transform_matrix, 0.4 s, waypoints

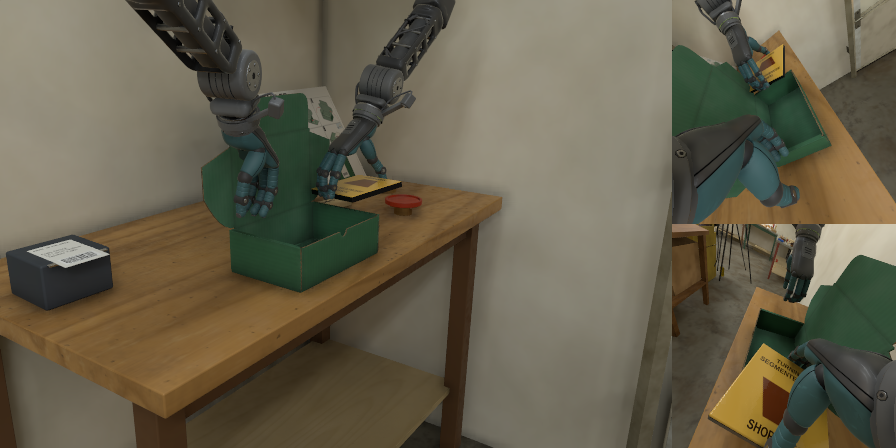R -9 -142 121, -15 -3 -99, 33 94 -8, 96, tips 15 -23 117, 21 114 120, 4 113 122, -12 113 118. L -8 165 146, 3 25 -97, -22 95 24, 45, tips 14 -16 124, 21 -76 125, 4 -77 126, -13 -77 121. Base. Camera -665 870 419, 55 -78 -30, -82 -57 1
right matrix: -0.932 0.330 -0.152 -0.009 0.337 0.941 -0.026 -0.142 0.135 -0.075 -0.988 0.121; gripper: 0.096; thumb: 0.015 -0.023 0.117; index: 0.021 0.114 0.120; middle: 0.004 0.113 0.122; ring: -0.012 0.113 0.118
left matrix: -0.974 -0.222 0.034 -0.008 -0.207 0.946 0.250 0.165 -0.087 0.237 -0.968 0.146; gripper: 0.045; thumb: 0.014 -0.016 0.124; index: 0.021 -0.076 0.125; middle: 0.004 -0.077 0.126; ring: -0.013 -0.077 0.121
base: 0.000 0.000 0.000

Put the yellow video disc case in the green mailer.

right matrix: -0.997 0.073 -0.029 -0.003 0.073 0.997 0.000 -0.030 0.029 -0.002 -1.000 0.112; thumb: 0.012 -0.019 0.118; index: 0.020 0.105 0.123; middle: 0.005 0.107 0.123; ring: -0.012 0.108 0.119
left matrix: -0.974 -0.222 0.033 -0.008 -0.207 0.946 0.249 0.165 -0.087 0.236 -0.968 0.146; gripper: 0.046; index: 0.021 -0.077 0.125; ring: -0.013 -0.076 0.122
